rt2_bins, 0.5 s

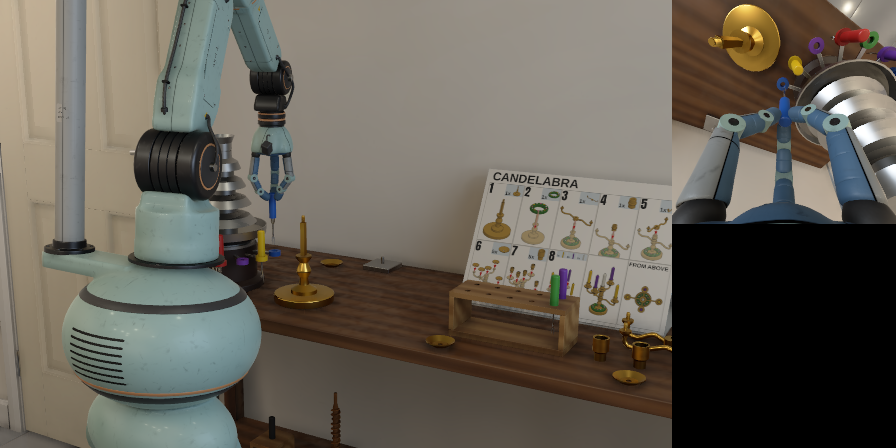R 395 94 216, 0 0 -100, 3 100 0, 9, tips 0 -12 146, 12 7 146, -10 6 146. Base. Camera -1218 -1047 626, 83 50 -24, 52 -85 0

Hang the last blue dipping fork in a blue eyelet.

0 128 126 103 127 130 128 255 129 127 128 127 128 127 128 128 128 128 128 128
